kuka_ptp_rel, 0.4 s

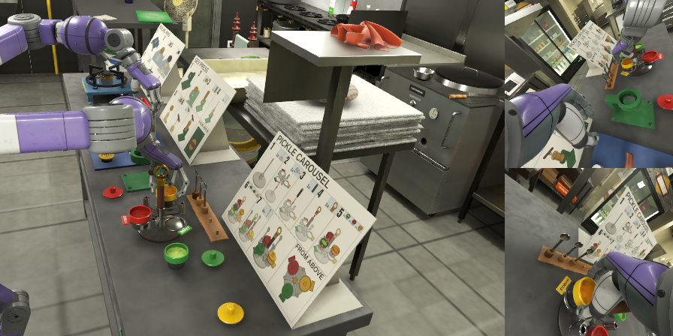R joints 121 21 -112 102 -120 94 -73, 520 -99 90, -9 -22 -97, 89 -46 2, 52, tips 15 13 125, 23 80 125, 6 80 125, -10 43 56. L joints 127 62 -99 97 106 -55 -16, 538 222 202, 0 0 -100, -66 75 -1, 33, tips 15 -23 124, 24 -70 125, 6 -70 125, -10 -40 66. Torso joints 454. Base. Camera 250 -1068 748, 41 77 -49, 90 -42 11

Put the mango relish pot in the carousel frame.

R: PTP_REL {A1 -1.65, A2 -0.42, A3 -1.00, A4 -0.77, A5 -1.50, A6 -1.02, A7 0.85}
R: GRIP(36.6)
